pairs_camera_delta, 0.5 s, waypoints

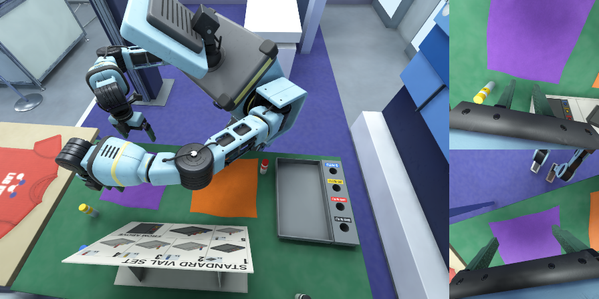R -338 -51 809, 8 56 82, 98 12 -17, 110. L -378 131 706, 3 56 83, 98 14 -13, 35. Base. Camera 760, -4 -55 -83

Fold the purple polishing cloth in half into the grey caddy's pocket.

R: position x=+6 y=+3 z=-2 rotation rx=+0.7 ry=-1.5 rz=+0.3 | L: position x=+0 y=+0 z=+0 | base forward=+0 left=+0 turn_left=+0.0
